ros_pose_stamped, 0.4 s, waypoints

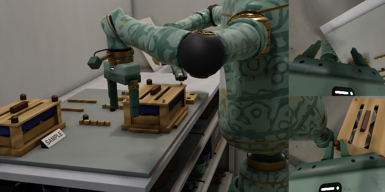R 291 -175 148, -26 70 -67, 94 34 -1, 20. L 400 336 180, 0 0 -100, 65 -76 0, 96. Base. Camera 165 1401 500, 16 -95 -26, -99 -15 -5
right_pose: {position: {x: 0.2906, y: -0.1747, z: 0.1475}, orientation: {x: -0.525, y: -0.748, z: -0.229, w: 0.335}}
right_gripper: {position: 0.0199}
left_pose: {position: {x: 0.3995, y: 0.3363, z: 0.1802}, orientation: {x: 0.937, y: 0.349, z: -0.001, w: 0.001}}
left_gripper: {position: 0.0965}
base: {forward: 0.0000, left: 0.0000, turn_left: 0.000}

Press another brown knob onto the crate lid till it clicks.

right_pose: {position: {x: 0.2913, y: -0.1748, z: 0.1386}, orientation: {x: -0.525, y: -0.748, z: -0.229, w: 0.335}}
right_gripper: {position: 0.0000}
left_pose: {position: {x: 0.3997, y: 0.3365, z: 0.1800}, orientation: {x: 0.937, y: 0.349, z: -0.001, w: 0.001}}
base: {forward: 0.0000, left: -0.0001, turn_left: 0.000}
